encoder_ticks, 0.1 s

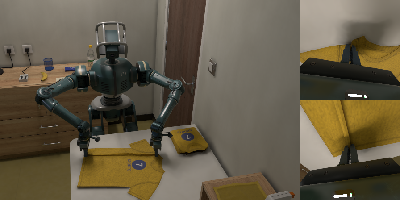R joints 97 47 -123 105 -93 62 -21, 432 -233 795, 0 0 -100, 98 -21 0, 5. L joints 96 30 -124 81 -80 61 -55, 521 198 795, 0 2 -100, 98 -20 0, 5. Torso joints 354. Base. Camera 1935 -244 2077, -83 23 -51, 24 97 3
3151,2584,648,3245,991,2751,1815,5,3138,2395,641,2972,1139,2747,1426,5,354,0,0,2048

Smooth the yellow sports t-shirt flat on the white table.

3149,2584,647,3245,990,2749,1815,7,3135,2395,642,2969,1142,2748,1422,7,353,0,0,2048
